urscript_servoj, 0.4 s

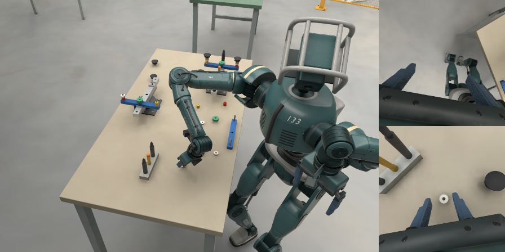R joints 98 35 -118 117 75 -94 -18, 395 -224 43, 10 -49 -87, -98 -20 0, 46. L joints 3 123 30 120 -45 97 -139, 289 300 344, 0 0 -100, 0 -100 0, 110. Torso joints 406. Base. Camera 858 547 1065, -40 -63 -67, -85 53 1
servoj([1.7042, 0.6030, -2.0608, 2.0372, 1.3071, -1.6448, -0.3161]) # right
rq_move(149) # right
servoj([0.0584, 2.1467, 0.5162, 2.0936, -0.7830, 1.7016, -2.4240]) # left
rq_move(0) # left
set_torso([0.406])
set_base([0.000, 0.000, 0.0000])

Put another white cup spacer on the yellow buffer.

servoj([1.6590, 0.6036, -2.0872, 2.0209, 1.2553, -1.6144, -0.3060]) # right
set_base([0.000, 0.000, -0.0001])
